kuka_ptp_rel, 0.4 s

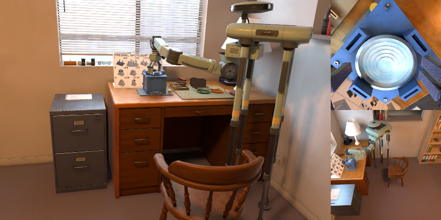R joints -35 101 81 80 81 101 135, 801 -65 163, 0 0 -100, 5 100 0, 120. Torso joints 604. Base. Camera -252 1900 576, 41 -86 -31, -89 -45 5

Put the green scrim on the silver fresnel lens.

PTP_REL {A1 -0.83, A2 5.31, A3 -0.95, A4 5.34, A5 -6.38, A6 0.20, A7 -5.21}
